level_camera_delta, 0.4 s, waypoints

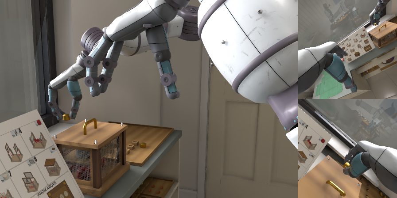R -268 321 1166, 4 100 0, -99 4 14, 17, tips 21 39 153, 33 78 154, 9 77 154. L -26 132 665, 0 100 -1, 94 0 -33, 119, tips 21 14 152, 30 -130 154, 6 -130 154. Base. Camera 543, 0 23 97, 100 0 0

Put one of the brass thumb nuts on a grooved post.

R481518423500498501485t501509498i499496499m500495498 L500500500500500500500 B500500500
